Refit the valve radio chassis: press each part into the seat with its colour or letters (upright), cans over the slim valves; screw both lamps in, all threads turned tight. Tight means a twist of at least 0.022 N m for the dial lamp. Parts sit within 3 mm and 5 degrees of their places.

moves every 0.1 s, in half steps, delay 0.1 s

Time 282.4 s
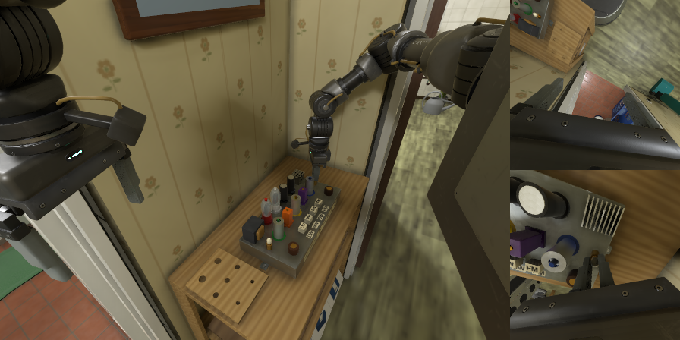C535 R552646437500600500506500600013e596533435 L449556299500600500471500404110e473479242

R501500499500620500500
R500500497500620500500
R500500497500620500500
R500500497499622501500
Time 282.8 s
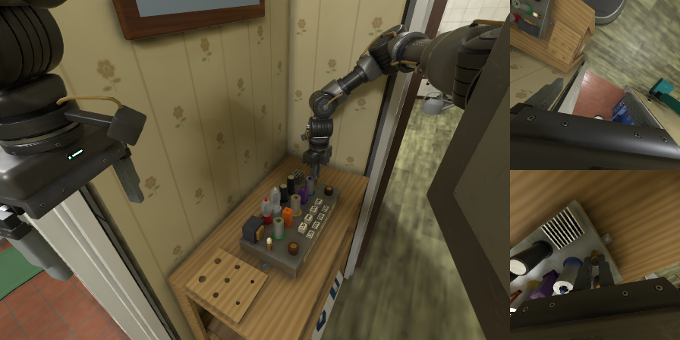C535 R552646437500600501585500552013e597534435 L449556300500600500471500404110e473479243

R500500497499624501500
R500500497499622501500e496498501
R499500499499622499500
R497500497499622499500
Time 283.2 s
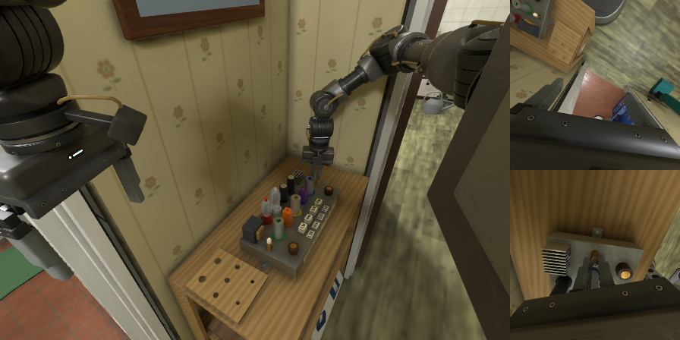C535 R552646437500600500595500467013e597535435 L449555300500600500471500404110e473479243

R497500497500622500500
R497500497500622503500
R499500499500622503500
R499500499500620500500
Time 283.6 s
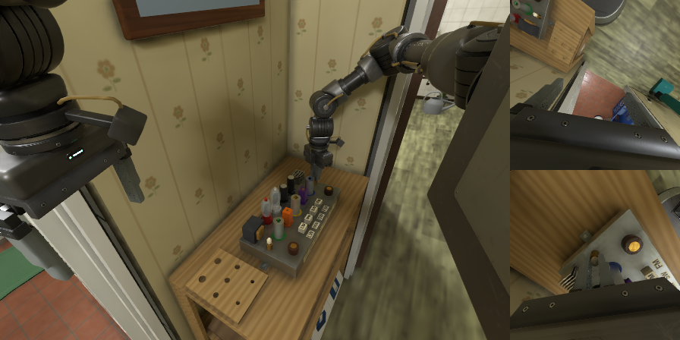C535 R552646437500600500535500406013e597535435 L449555300500600500471500404110e473479243

R497500500500614500500
R497500500500574500500
R500500500499530501500
hold
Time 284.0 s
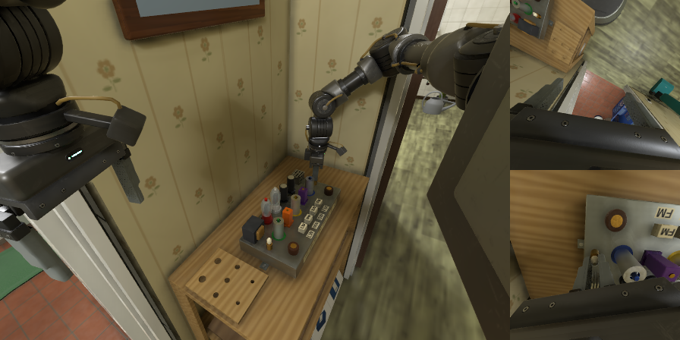C535 R551646437500600500471500404013e598536435 L449556299500600500471500404110e473479242

R501500499500500500500
hold
R500500497500508500500
R500498497500548500500
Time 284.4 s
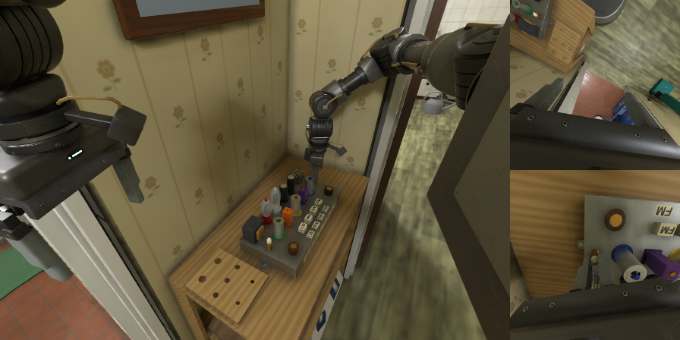C535 R551646437500600500470500405013e598536435 L449556299500600500471500404110e473479242

R501496499500594500500
R500494497500618500500e499494501
R500494497500614500500
R497496500500574500500
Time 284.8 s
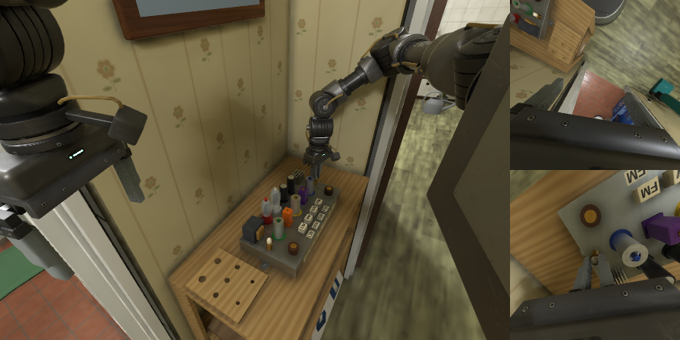C535 R552646437500600500418500442014e598536435 L449556300500600500471500404110e473479243

R499496499499530501500
hold
hold
R499496499500500500508
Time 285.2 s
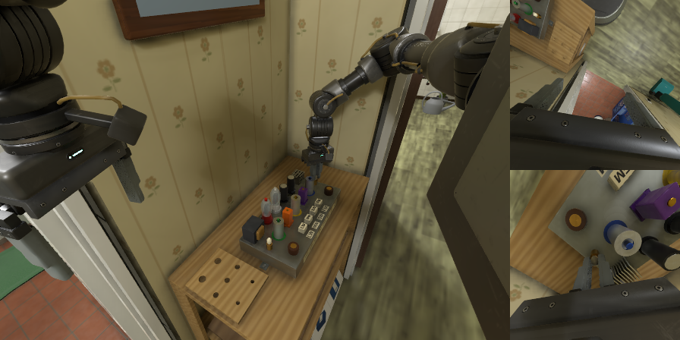C535 R552646437500600500408500462013e598535435 L449555300500600500471500404110e473479243

hold
hold
hold
hold
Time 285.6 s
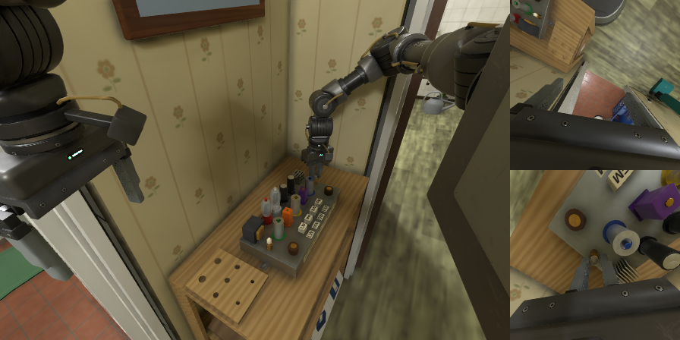C535 R551645437500600500408500462021e598535435 L449555299500600500471500404110e473479243

hold
hold
hold
R503500500
hold
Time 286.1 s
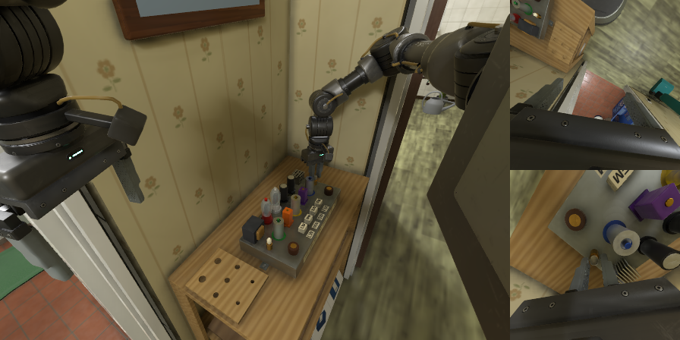C535 R551645437500600500408500462021e598535435 L449556300500600500471500404110e473479242

hold
hold
R500480500
R501456499
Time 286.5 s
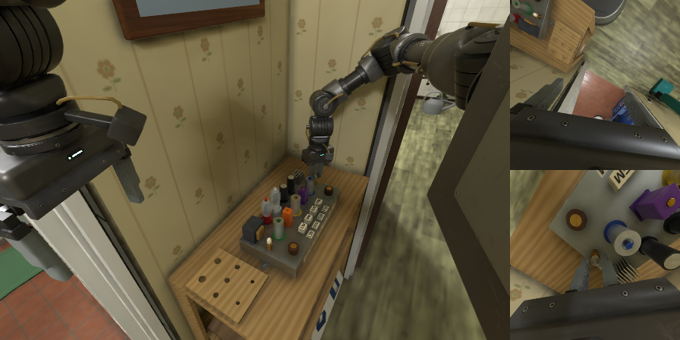C535 R552645437500600500408500462021e598535435 L449556299500600500471500404110e473479243

R504428496
R510412491500500500529
R522410486
R532422479
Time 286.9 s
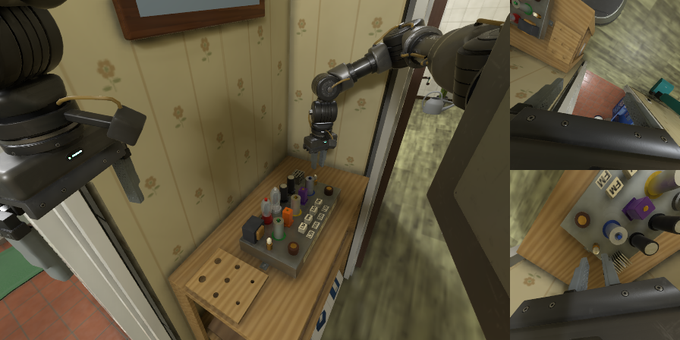C535 R553632437499600500408500462024e605531434 L449556300500600500471500404110e473479243

R538444474
R538466474
R528486480
R518500487
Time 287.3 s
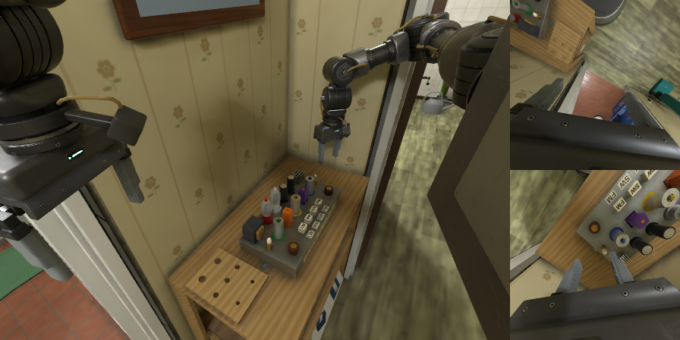C535 R560620432499600500408500462050e616527432 L449555299500600500471500404110e473479243

hold
hold
hold
hold
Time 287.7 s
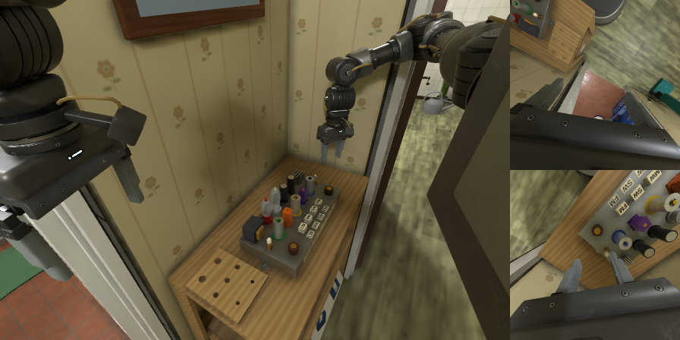C535 R562620430500600500408500462050e618527431 L449556299500600500471500404110e473479243

hold
hold
hold
hold
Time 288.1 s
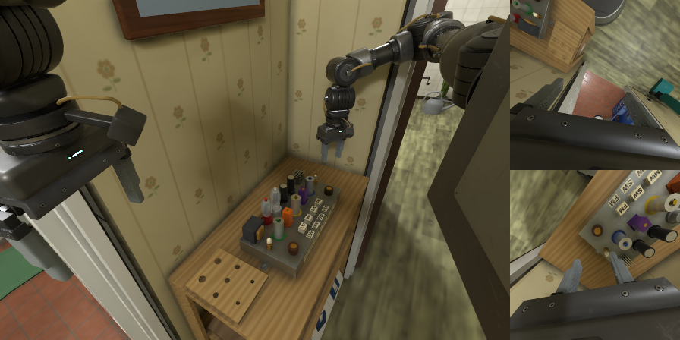C535 R562620430500600500408500462050e617527431 L449555299500600500471500404110e473479243

hold
hold
hold
hold
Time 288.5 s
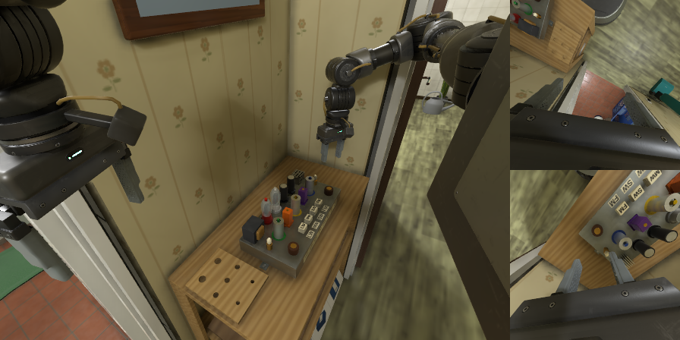C535 R562620430500600500408500462050e617527431 L449556299500600500471500404110e473479242

done
